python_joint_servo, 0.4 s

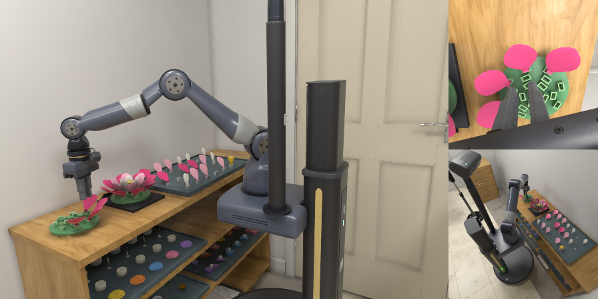R joints -44 58 47 0 76 -153, 500 422 112, -1 0 -100, -29 96 0, 16. Torso joints 478. Base. Camera -408 998 468, 52 -82 -22, -85 -52 -4
arm.servo_j([-0.761, 1.010, 0.819, 0.007, 1.320, -2.676])
arm.gripper.move(0.016)
torso.move(0.478)
base.move(0.000, 0.000, 0.000)

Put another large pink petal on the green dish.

arm.servo_j([-0.650, 0.832, 1.087, 0.002, 1.224, -2.339])
arm.gripper.move(0.020)
